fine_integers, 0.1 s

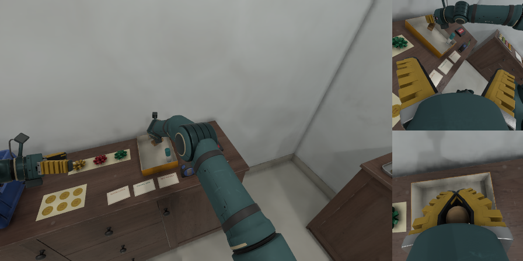R 837 -68 79, 68 1 -73, 2 -100 0, 0. L 578 227 273, 28 -89 -37, -81 -43 41, 87. Camera 90 -29 716, 72 -26 -65, -34 -94 0
83724,-6783,7914,-29151,-248,-11528,0,57807,22746,27258,19019,-8145,9217,8696

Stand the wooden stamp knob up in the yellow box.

83717,-6785,7382,-29153,-245,-11523,0,57811,22735,27256,19019,-8146,9216,8702
